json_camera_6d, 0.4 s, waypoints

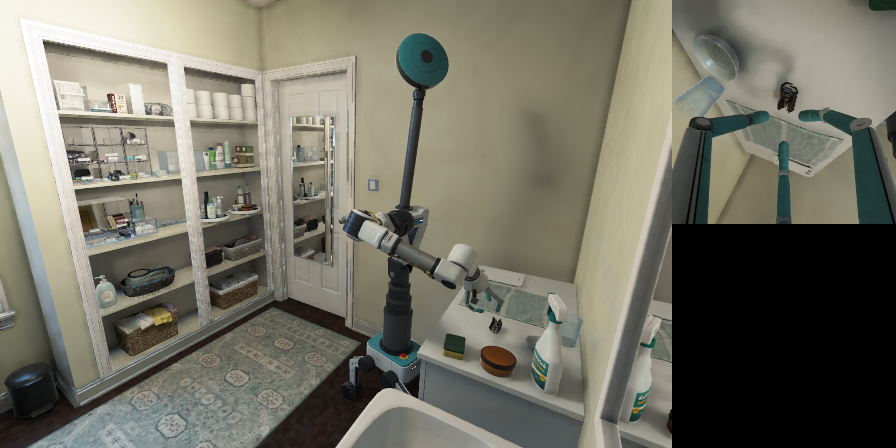R 558 299 1162, 55 65 53, -56 -19 81, 46, tips 0 -29 200, 26 15 200, -26 14 200. Base. Camera 703, 0 -97 -26
{"arm": {"position": [0.558, 0.299, 1.162], "rotation": [-0.626, 0.735, -0.261, -0.557, -0.188, 0.809], "gripper": 0.046, "thumb": [0.000, -0.029, 0.200], "index": [0.026, 0.015, 0.200], "middle": [-0.026, 0.014, 0.200]}, "base": [0.000, 0.000, 0.000]}

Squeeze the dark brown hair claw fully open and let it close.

{"arm": {"position": [0.574, 0.312, 1.189], "rotation": [-0.658, 0.418, -0.626, -0.733, -0.163, 0.661], "gripper": 0.047, "thumb": [0.000, -0.029, 0.200], "index": [0.026, 0.015, 0.200], "middle": [-0.026, 0.015, 0.200]}, "base": [0.000, 0.000, 0.000]}
